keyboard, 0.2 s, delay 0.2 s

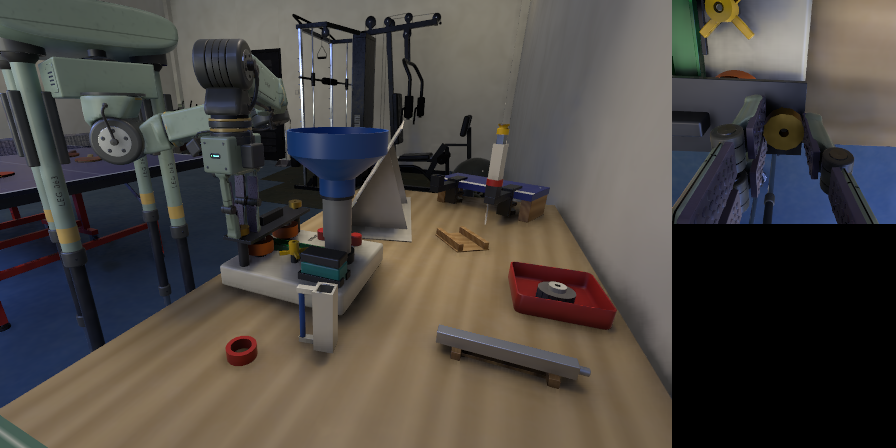R -162 191 536, 0 100 0, -37 0 -93, 25. Base. Camera 313, 0 34 94, 100 0 0

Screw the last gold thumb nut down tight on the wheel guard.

> r1 s1 z11
